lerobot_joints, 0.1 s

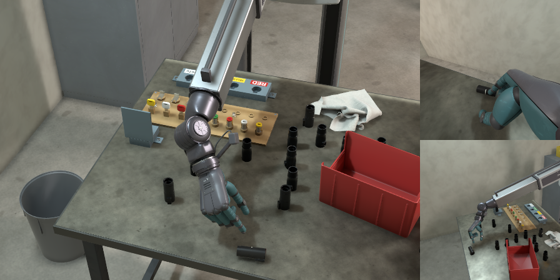R joints 0 75 304 51 -47 -22, 897 154 50, -9 61 -79, 99 14 0, 21, tips 15 20 122, 15 75 123, 6 36 87, -9 31 78, -18 32 70. Torso joints 676. Base. Camera 1885 437 1192, -71 -26 -66, -32 95 -3
{"j1.pos": -0.3, "j2.pos": 74.5, "j3.pos": 304.2, "j4.pos": 51.0, "j5.pos": -47.3, "j6.pos": -21.6, "grip.pos": 22, "thumb_x.pos": 14.9, "thumb_y.pos": 19.9, "thumb_z.pos": 121.7, "index_x.pos": 15.3, "index_y.pos": 75.1, "index_z.pos": 123.3, "middle_x.pos": 6.3, "middle_y.pos": 36.1, "middle_z.pos": 86.7, "ring_x.pos": -8.8, "ring_y.pos": 31.4, "ring_z.pos": 78.0, "little_x.pos": -18.5, "little_y.pos": 32.4, "little_z.pos": 70.0, "t1.pos": 675.6, "forward.pos": 0.0, "left.pos": 0.0, "turn_left.pos": 0.0}

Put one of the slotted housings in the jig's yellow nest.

{"j1.pos": -0.3, "j2.pos": 74.5, "j3.pos": 305.1, "j4.pos": 50.9, "j5.pos": -47.3, "j6.pos": -21.6, "grip.pos": 22, "thumb_x.pos": 14.8, "thumb_y.pos": 19.6, "thumb_z.pos": 121.9, "index_x.pos": 15.2, "index_y.pos": 74.9, "index_z.pos": 122.9, "middle_x.pos": 6.3, "middle_y.pos": 36.0, "middle_z.pos": 86.0, "ring_x.pos": -8.8, "ring_y.pos": 31.3, "ring_z.pos": 77.2, "little_x.pos": -18.0, "little_y.pos": 32.7, "little_z.pos": 69.8, "t1.pos": 675.6, "forward.pos": 8.2, "left.pos": 0.6, "turn_left.pos": 0.1}
